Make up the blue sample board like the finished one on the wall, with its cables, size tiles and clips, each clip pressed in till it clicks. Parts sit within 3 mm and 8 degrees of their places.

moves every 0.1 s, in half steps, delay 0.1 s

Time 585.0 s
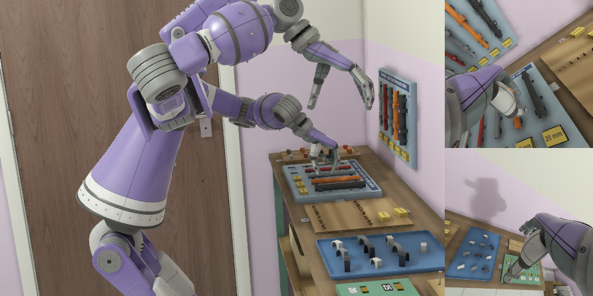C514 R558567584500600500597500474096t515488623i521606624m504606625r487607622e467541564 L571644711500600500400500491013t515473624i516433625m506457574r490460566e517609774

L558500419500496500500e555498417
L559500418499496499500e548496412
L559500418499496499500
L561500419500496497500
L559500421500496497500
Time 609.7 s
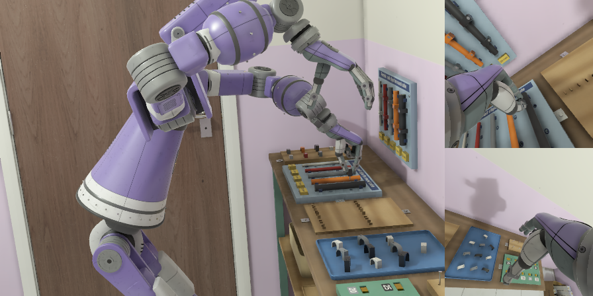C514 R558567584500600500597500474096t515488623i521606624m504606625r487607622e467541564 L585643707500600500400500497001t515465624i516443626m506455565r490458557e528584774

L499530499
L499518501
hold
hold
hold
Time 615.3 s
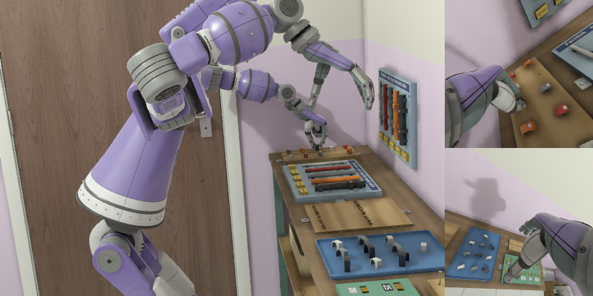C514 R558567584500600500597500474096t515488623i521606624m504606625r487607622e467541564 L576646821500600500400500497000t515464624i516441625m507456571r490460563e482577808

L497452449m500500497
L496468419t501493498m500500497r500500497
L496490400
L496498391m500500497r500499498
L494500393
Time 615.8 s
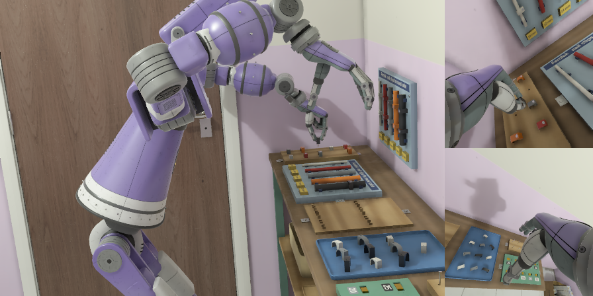C514 R558567584500600500597500474096t515488623i521606624m504606625r487607622e467541564 L575639799500600500400500497000t515463624i516441626m507456567r490460559e478576809

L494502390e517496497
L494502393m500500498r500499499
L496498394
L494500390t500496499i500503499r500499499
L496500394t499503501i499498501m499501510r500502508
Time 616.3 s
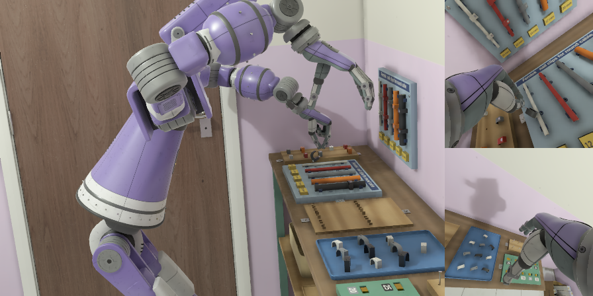C514 R558567584500600500597500474096t515488623i521606624m504606625r487607622e467541564 L573639769500600500400500497000t516458623i516446624m507456564r490458558e485576807

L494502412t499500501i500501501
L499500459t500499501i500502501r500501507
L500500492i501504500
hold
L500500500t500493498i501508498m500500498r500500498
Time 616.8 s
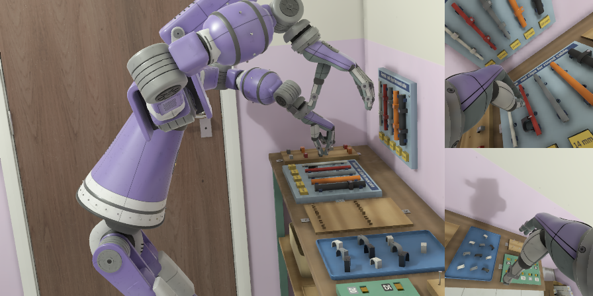C514 R558567584500600500597500474096t515488623i521606624m504606625r487607622e467541564 L572639758500600500400500497000t515459625i517447626m506457574r490460566e491577805

Lt501492497i501508497m500500497r500500497
L499500501494500500500t500499499i500501499r500500498
L494500506487502501500t500512500i499488500m500500501r500500501
L490500510479504501500t500520500i498480500r500500503
L490500513472504503500t500520500i499481500m500500502
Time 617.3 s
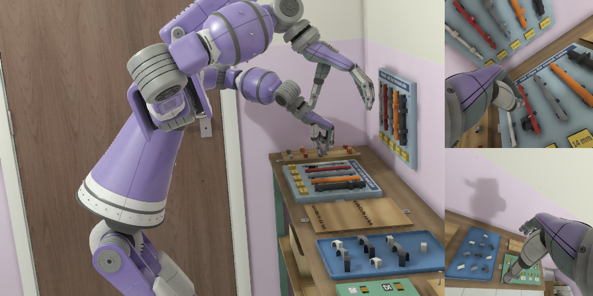C514 R558567584500600500597500474096t515488623i521606624m504606625r487607622e467541564 L572639758499600493400499498000t515463624i516442626m506457573r490460564e487577806

L489500514469504503500m500500501r500500501
L490500513466504503500
L490500513466504503500
L489500514466504503500
L489500514466504503500
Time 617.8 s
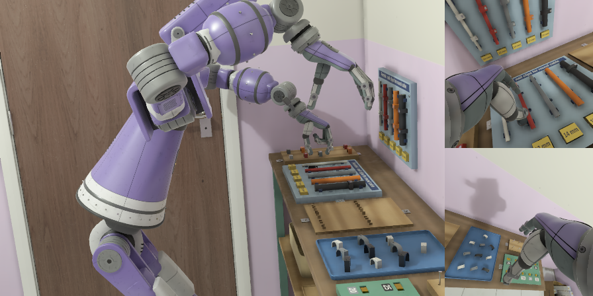C514 R558567584500600500597500474096t515488623i521606624m504606625r487607622e467541564 L568639761495592461400496503023t515480624i515427625m506457574r490460566e479577809

L489502514466504503500
L489502511467504504500
L489502511467504504500
L489504511467504501500
L490508510470504501500
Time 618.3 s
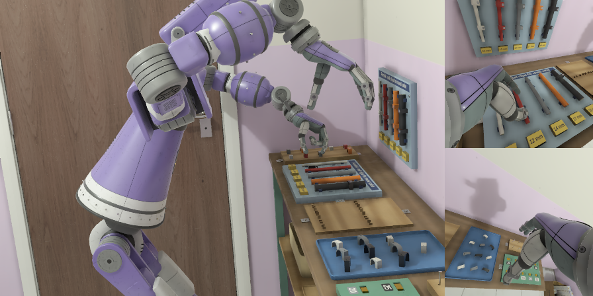C514 R558567584500600500597500474096t515488623i521606624m504606625r487607622e467541564 L565639764491575435400495508023t515480624i515427625m506457574r490460566e476578809

L494518506479504501500
L497530503489502500500
L499522499
hold
hold
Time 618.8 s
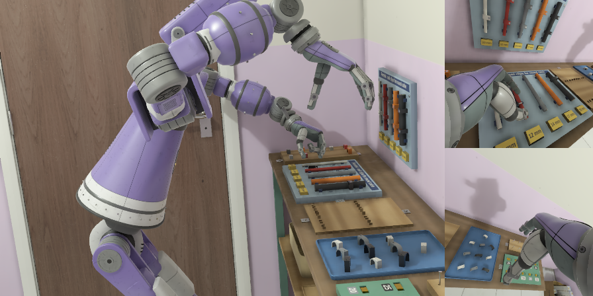C514 R558567584500600500597500474096t515488623i521606624m504606625r487607622e467541564 L564644764490568428401496510023t515480624i515427625m506457574r490460566e478581808

hold
L499516501
L499532501
L500534500
L500526500
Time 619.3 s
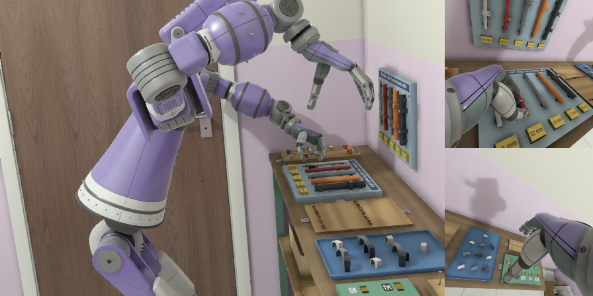C514 R558567584500600500597500474096t515488623i521606624m504606625r487607622e467541564 L564648764490568428401496510023t515480624i515427625m506457574r490460566e479583808

L500522500
L500516500
L500510500
hold
Li499499500
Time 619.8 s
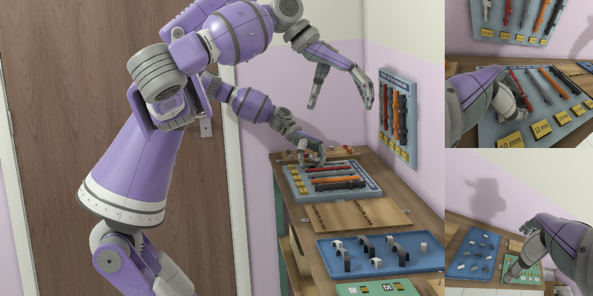C514 R558567584500600500597500474096t515488623i521606624m504606625r487607622e467541564 L564652765490568428401496510023t515480624i516427625m506457574r490460566e480585807

hold
Lt500497500i499502500
Lt500495500i500504500
hold
Lt500496500i500505500
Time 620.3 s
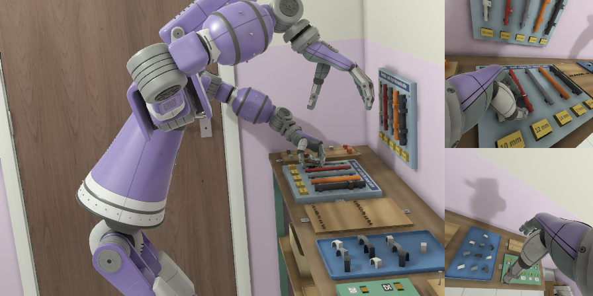C514 R558567584500600500597500474096t515488623i521606624m504606625r487607622e467541564 L564652764490569428401496510018t515476624i515429625m506457574r490460566e480585807

Lt500497500i500505500
L499500499t500497500i500505500
Lt501500500i500502500
Lt500496499i501506498m500500499r500500499
L499498499t501492498i502509497m500500497r500500497
